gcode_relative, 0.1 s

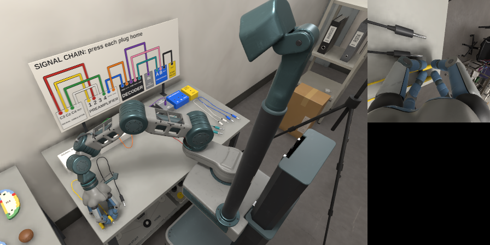R 290 463 24, -51 0 -86, -61 70 37, 20, tips 0 -19 157, 20 0 157, 0 20 157, -19 0 157. Base. Camera -173 575 965, 48 -54 -70, -71 -70 6

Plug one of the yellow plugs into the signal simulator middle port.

G91 G1 X0.0 Y0.0 Z0.0 A0.0 B0.0 C0.0 S2.5
M100 (thumb) 0.0 6.3 -3.5
M100 (index) -10.0 0.0 -5.5
M100 (middle) 0.0 -10.5 -5.5
M100 (ring) 10.2 0.0 -5.4
